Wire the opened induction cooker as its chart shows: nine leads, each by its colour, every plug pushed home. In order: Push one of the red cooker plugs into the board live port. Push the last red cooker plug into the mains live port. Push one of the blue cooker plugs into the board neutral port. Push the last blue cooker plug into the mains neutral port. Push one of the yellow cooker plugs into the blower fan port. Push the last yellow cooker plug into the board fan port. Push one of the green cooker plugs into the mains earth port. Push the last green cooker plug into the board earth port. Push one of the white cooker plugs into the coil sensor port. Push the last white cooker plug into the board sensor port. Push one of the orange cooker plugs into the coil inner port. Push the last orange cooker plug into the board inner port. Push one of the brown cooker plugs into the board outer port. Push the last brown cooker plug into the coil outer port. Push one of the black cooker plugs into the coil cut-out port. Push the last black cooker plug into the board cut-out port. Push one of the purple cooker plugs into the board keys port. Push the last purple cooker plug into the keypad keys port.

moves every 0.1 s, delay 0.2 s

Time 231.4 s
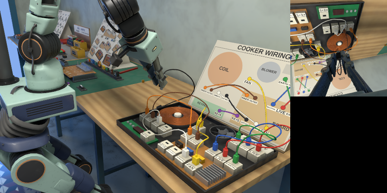C522 R510568441540580545431493572015e438458464

R504545496498511496500
R503539500499507497500
R502531502500503498500
R501521503500501498500
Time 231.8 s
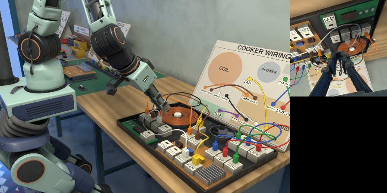C522 R512587439551578536444498583015e447463459

R501513503501500499500
R500506502
hold
hold
